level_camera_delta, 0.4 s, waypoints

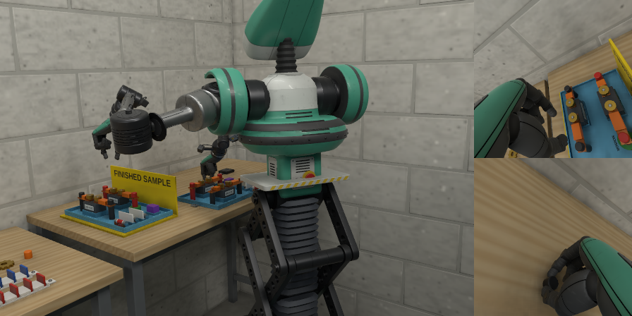R -138 488 1880, 0 100 0, -60 0 80, 4, tips 15 33 122, 17 61 123, 7 44 70, -10 40 62, -21 40 56. L -427 277 1448, 0 100 0, 92 0 -40, 17, tips 15 -24 124, 15 -69 125, 7 -44 74, -10 -40 66, -22 -39 59. Base. Camera 502, -1 20 98, 100 3 0

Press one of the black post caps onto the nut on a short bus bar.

R501496499500500501496t501500500i500499500m500500495r500500496l500500497 L501500501500500500501t500500500i500500501m499500500r500500500l500500500 B500500500
